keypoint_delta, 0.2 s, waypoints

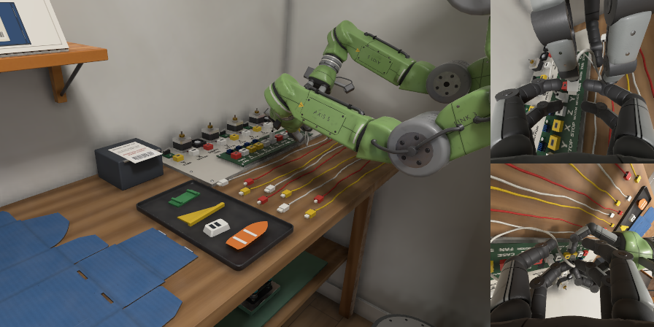R 168 301 1005, -45 80 -40, -22 -54 -82, 38, tips 18 -31 147, 18 22 146, -18 9 144, -18 -7 143. L 129 329 1009, 15 53 83, 75 49 -45, 27, tips 18 21 131, 18 -21 131, -18 -21 131, -18 21 130. Base. Camera 416, 1 41 91, 100 -1 0

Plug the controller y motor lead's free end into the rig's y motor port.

R500500500501502503499497496t500500500i500500500m500483490r500517491 L499497495497497501504502497t500500500i500500500m500500500r500500500
